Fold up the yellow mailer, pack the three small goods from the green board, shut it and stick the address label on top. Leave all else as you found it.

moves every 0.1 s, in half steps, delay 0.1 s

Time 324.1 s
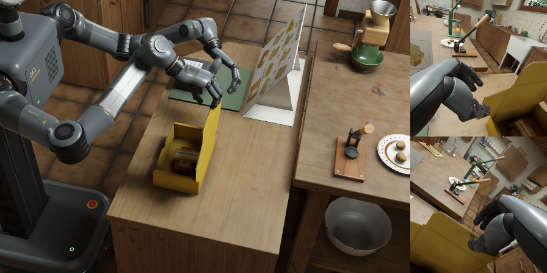C546 R511769546525597494593474475028t517524624i525569625m506568625r485569621e421754488 L524794591482567428403502526038t517480624i526426624m506426625r485426621e435806661

R507550499t500504500i499495500m500494500r501494500 L489536460499494502500t500496500i500504500m500505500r500505500
R504538500t500504500i499495500m500499500r501494500 L493528471t500496500i500504500m500505500r500505500
R500518500t500505500i499494500r501494499 L495514487500498500500t500496500i500504500m500505500r500505500
Rt500505500i499494500r501494499 Lt500496500i500504500m500505500r500506500
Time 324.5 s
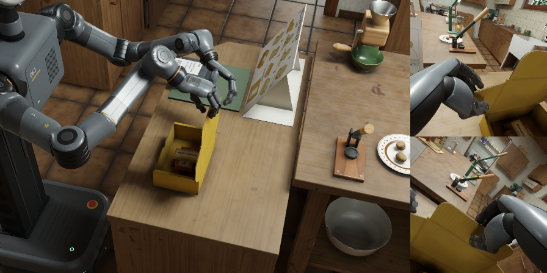C546 R512778546525597494593474474016t517530624i525563625m506561625r486562621e421758488 L523800584484567427403501523027t517475624i526431624m506432625r486432621e432810658

Rt500505500i499494500r501494500 Lt500496500i500504500m500505500r500505500
R500498500t500505500i499494500 L500498500t500496500i500504500m500505500r500506500
Rt500505500i500495500r500496500 Lt500495500i500504500m500505500r501506500
R495500502497500492500t500501499i500498499m500499499r500499499 L503500499500502500500t500495500i500504500m500505500r501506500
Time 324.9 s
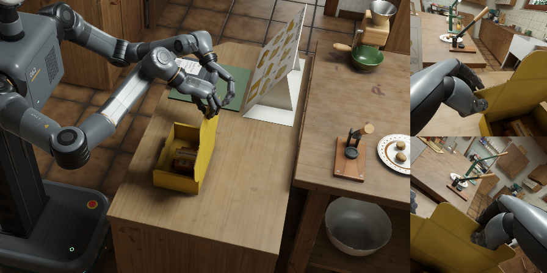C546 R512779546525597494593474474006t517536624i524555625m506563625r487555622e421759488 L522801583484567427402501522015t517470624i525436625m506439625r486439621e432810658

R485504504492500477500t501508497i500495498m500497499r500497499 L504500500500508500500t500495500i500505500m500505500r501506500
R476506505492500468500t501514494i499492496m500495498 L504500500500510500500t500495500i500505500m500505500r500505500
R473508506491500466500t502518493i499490495m500495498r500497499e483514480 Lt499500500i500505500m500505500
R475510507491500466500r500495498 Li500505500
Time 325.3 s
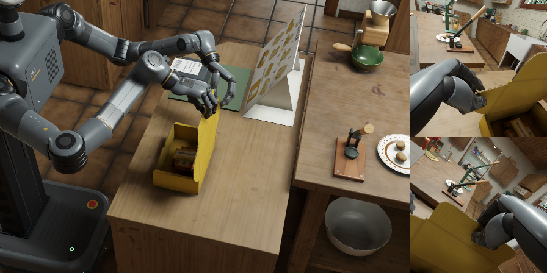C546 R510779547535593490590463476003t517537623i524553625m506561624r487554622e418761485 L523801583482567428403501526006t517465624i525441625m506445625r487446621e434809658

R477512508491500466500t502515495i499489496 L497500501t500500499i500505500m500501499
R480516507491500466500m500499500 L497500501501500498500t500493498i500501499m500502499r500502499
R480520507491500466500i499488495 Lt501486496i500504498m500503498
R482522506491500466500 Lt502480494i500506497m500505498r500503499
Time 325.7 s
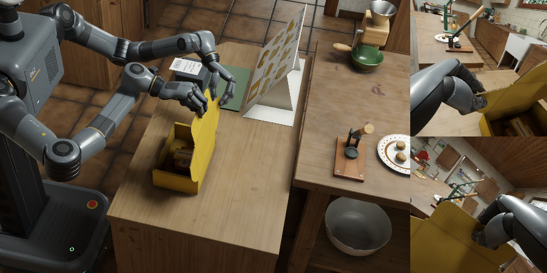C546 R505780548561578483575437480000t517539623i524554625m506557622r487555622e415765482 L523801583481567428404502527002t517467624i524447624m506448625r487448621e433809658

R485526504491500466500 L502500501t503479493i499507497m500506497
R488528503491500466500e497522503 Lt503481493m500507496r500504498
R490530502491500466500 L500498500498500499500m500508496r500505498
R493532501491500466500
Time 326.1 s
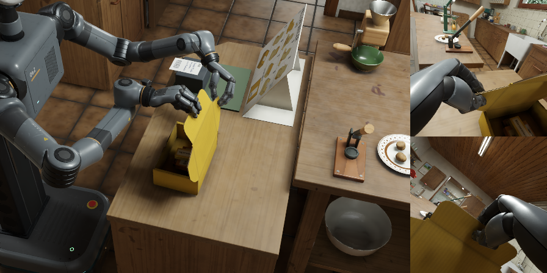C546 R502783549579558478556418485000t517541622i524555625m506557623r487555622e414771481 L522801583481567429404502527000t516463624i524450623m506447625r487448621e433809658

R493534501490500467500 L500498500r500504498
R495534502490500467500 L500498500
R497534501493500466500t502511495i499486494m500498499r501493497e507524518
R497534501493500466500e510522522 L499498502
